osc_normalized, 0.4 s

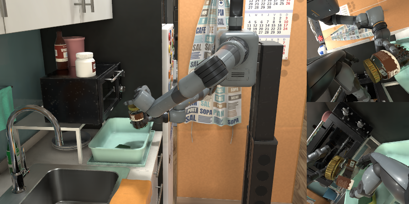R 510 95 162, 59 80 1, 80 -59 -3, 73, tips 11 2 123, 28 91 125, 6 92 124, -17 92 121. L 518 121 274, 71 -63 -31, 58 78 -25, 69, tips 17 13 122, 29 -101 125, 6 -44 75, -13 -40 67. Camera 252 1530 689, 12 -95 -29, -99 -12 -2

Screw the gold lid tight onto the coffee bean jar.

[0.000, 0.000, 0.000, 0.000, 0.000, 0.000, -0.20, 0.000, 0.000, 0.000, 0.000, 0.000, 0.000, 0.000, 0.000, 0.000, 0.000, 0.000, 0.000, 0.004, 0.024, -0.026, -0.109, 0.080, 0.142, -0.45, 0.000, 0.000, 0.000, 0.000, 0.000, 0.000, 0.000, 0.000, 0.000, 0.000, 0.000, 0.000]
